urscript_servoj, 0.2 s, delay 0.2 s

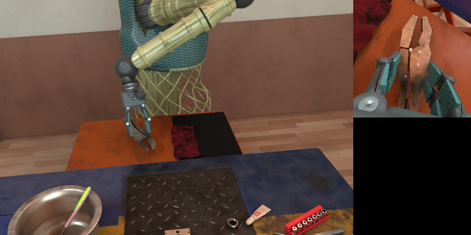R joints 107 3 -68 132 -63 69 -111, 392 -666 900, 34 -20 -92, -52 -86 0, 54. Torso joints 652. Camera 1165 -1323 1521, -58 65 -50, 77 64 -5
servoj([1.8695, 0.0446, -1.1897, 2.3092, -1.1031, 1.1992, -1.9445])
rq_move(133)
set_torso([0.652])

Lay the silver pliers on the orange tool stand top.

servoj([1.8405, 0.0601, -1.1574, 2.3035, -1.0590, 1.1987, -1.9694])
rq_move(154)
